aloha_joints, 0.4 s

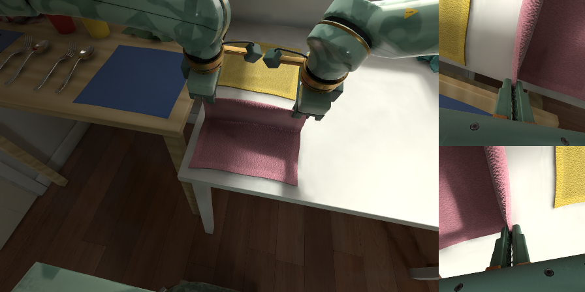R joints 128 23 -119 104 -111 74 -31, 564 -93 89, 25 0 -97, 97 0 25, 4. L joints 121 28 -110 104 109 -85 12, 567 106 92, 24 0 -97, -97 0 -24, 4. Torso joints 171. Base. Head 12 57. Camera 214 14 448, 53 11 -84, 20 -98 0
[2.107, 0.487, -1.913, 1.818, 1.903, -1.475, 0.205, 0.04, 2.233, 0.397, -2.079, 1.818, -1.945, 1.295, -0.534, 0.04, 0.171, 0.000, 0.000, 0.000, 0.202, 1.001]

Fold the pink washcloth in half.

[2.168, 0.520, -1.984, 2.153, 1.644, -1.490, 0.575, 0.00, 2.307, 0.411, -2.141, 2.141, -2.247, 1.301, -0.135, 0.00, 0.172, 0.000, 0.000, 0.000, 0.202, 1.001]
